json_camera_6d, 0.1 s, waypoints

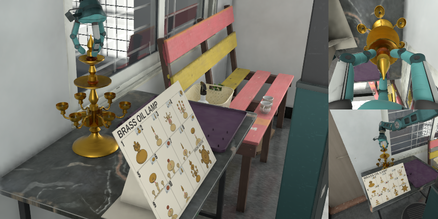R -234 -191 1347, -4 92 40, -48 -37 80, 37, tips 0 -27 152, 23 14 152, -23 13 153. Base. Camera 718, 3 -92 -40
{"arm": {"position": [-0.234, -0.191, 1.347], "rotation": [-0.879, 0.159, -0.450, -0.476, -0.368, 0.799], "gripper": 0.037, "thumb": [0.000, -0.027, 0.152], "index": [0.023, 0.014, 0.152], "middle": [-0.023, 0.013, 0.153]}, "base": [0.000, 0.000, 0.000]}

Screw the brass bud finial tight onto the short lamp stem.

{"arm": {"position": [-0.234, -0.191, 1.348], "rotation": [-0.885, 0.157, -0.439, -0.465, -0.371, 0.804], "gripper": 0.037, "thumb": [0.000, -0.026, 0.152], "index": [0.024, 0.013, 0.152], "middle": [-0.023, 0.013, 0.153]}, "base": [-0.001, 0.000, 0.000]}
